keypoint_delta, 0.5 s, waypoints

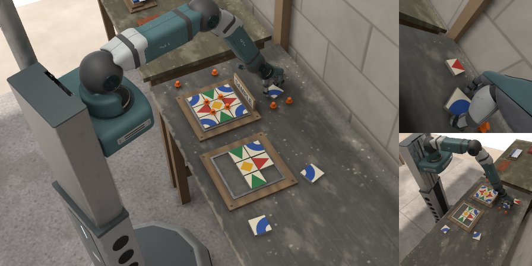R 190 1319 1370, 4 100 -5, 73 0 68, 41, tips 15 9 124, 15 85 125, 6 44 74. Base. Camera 1340, -6 75 66, 100 7 0

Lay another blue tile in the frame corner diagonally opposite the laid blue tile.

R501507500515500515482500485t501513499i501486499m500500498
